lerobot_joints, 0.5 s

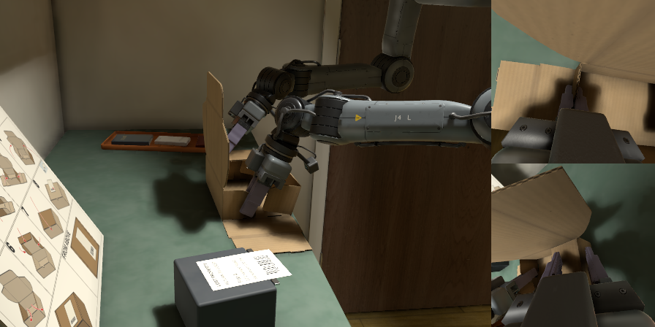R joints -4 6 -10 99 -26 -45 45, 518 -100 884, 62 37 -69, 7 -90 -42, 47. L joints 12 20 -45 92 -7 -69 58, 489 110 828, 45 3 -89, 7 -100 1, 7. Torso joints 537. Base. Camera 624 1017 1242, -13 -93 -33, -99 13 2
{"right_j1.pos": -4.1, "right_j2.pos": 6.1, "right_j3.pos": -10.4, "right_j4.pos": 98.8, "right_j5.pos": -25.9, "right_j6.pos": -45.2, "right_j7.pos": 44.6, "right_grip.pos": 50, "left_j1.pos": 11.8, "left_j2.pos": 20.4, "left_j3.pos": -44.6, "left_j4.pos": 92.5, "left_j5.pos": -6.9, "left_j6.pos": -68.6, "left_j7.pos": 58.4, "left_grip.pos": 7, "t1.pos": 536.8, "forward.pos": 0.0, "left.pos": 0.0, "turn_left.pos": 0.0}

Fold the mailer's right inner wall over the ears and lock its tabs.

{"right_j1.pos": -2.6, "right_j2.pos": 8.0, "right_j3.pos": -17.3, "right_j4.pos": 97.4, "right_j5.pos": -15.2, "right_j6.pos": -47.9, "right_j7.pos": 37.4, "right_grip.pos": 47, "left_j1.pos": 11.9, "left_j2.pos": 20.5, "left_j3.pos": -44.8, "left_j4.pos": 92.5, "left_j5.pos": -6.8, "left_j6.pos": -68.4, "left_j7.pos": 58.4, "left_grip.pos": 6, "t1.pos": 536.7, "forward.pos": 0.0, "left.pos": 0.1, "turn_left.pos": 0.0}
